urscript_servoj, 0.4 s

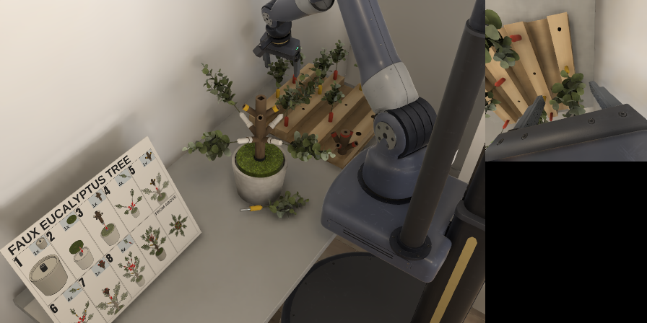R joints 22 51 75 -15 49 71, 548 -245 154, 3 -22 -97, 99 12 0, 90. Torso joints 508. Base. Camera -218 965 1173, 43 -56 -71, -80 -60 -1
servoj([0.3859, 0.8949, 1.3056, -0.2646, 0.8470, 1.2320])
rq_move(47)
set_torso([0.508])
set_base([0.000, 0.000, 0.0000])

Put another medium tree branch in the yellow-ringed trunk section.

servoj([0.3872, 0.9045, 1.3022, -0.2685, 0.8417, 1.2343])
rq_move(173)
set_base([0.000, 0.000, 0.0003])
